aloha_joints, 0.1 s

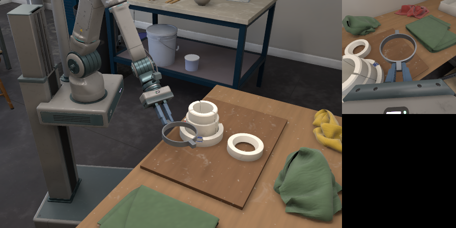R joints 29 15 2 142 -140 30 -21, 439 -277 934, 47 -60 -64, -78 -62 1, 15. Torso joints 474. Base. Camera 533 -1280 1615, -7 84 -54, 100 9 1
[0.510, 0.257, 0.035, 2.473, -2.439, 0.528, -0.364, 0.14, 0.474, 0.000, 0.000, 0.000]

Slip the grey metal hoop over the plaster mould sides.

[0.466, 0.171, 0.034, 2.474, -2.367, 0.460, -0.460, 0.00, 0.474, 0.000, 0.000, 0.000]
